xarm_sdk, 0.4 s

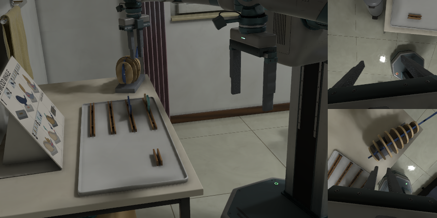R 470 -483 909, 0 -1 -100, -96 -27 0, 30. L 471 377 985, 0 0 -100, 0 -100 0, 128. Base. Camera 1045 1214 1353, -35 -86 -36, -92 39 -5
right.set_servo_cartesian([470.3, -482.7, 909.4, 179.8, -0.4, -74.1])
right.set_gripper_position(198)
left.set_servo_cartesian([470.6, 377.2, 985.2, -179.9, 0.1, 0.0])
left.set_gripper_position(850)
base.move(0.0, 0.0, 0.0)

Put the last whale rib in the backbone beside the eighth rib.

right.set_servo_cartesian([489.4, -381.2, 884.4, 179.9, -0.1, -94.4])
left.set_servo_cartesian([470.7, 377.5, 985.3, -180.0, 0.2, 0.0])
